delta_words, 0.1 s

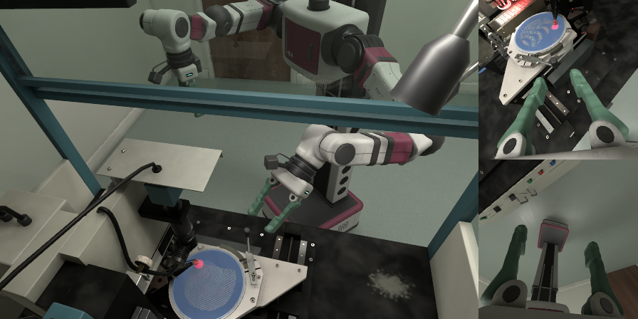R -181 460 707, 0 100 0, -48 0 88, 100. L -4 562 381, -64 59 -48, -61 -1 80, 42. Camera 1563, -7 70 71, 99 10 0

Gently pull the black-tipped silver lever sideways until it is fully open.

R left 1 down 1 tipaway 0 L left 21 down 1 near 18 tipaway 1 ccw 1 tipright 1 close 6
